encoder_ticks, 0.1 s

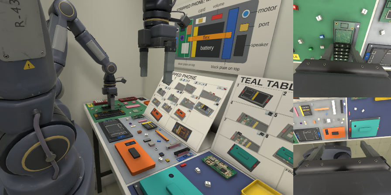R joints -20 1 7 100 -18 89 29, 339 -165 295, 0 0 -100, 0 -100 0, 110. L joints -5 16 -24 122 -21 39 -2, 352 314 51, 1 1 -100, 0 -100 -1, 51. Torso joints 458. Base. Camera 114 -512 348, 48 83 -28, 87 -50 3
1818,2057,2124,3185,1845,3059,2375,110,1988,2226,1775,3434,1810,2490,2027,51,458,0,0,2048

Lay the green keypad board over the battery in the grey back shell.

1819,2058,2124,3184,1845,3058,2375,110,1981,2219,1766,3480,1792,2457,2049,45,458,0,0,2048
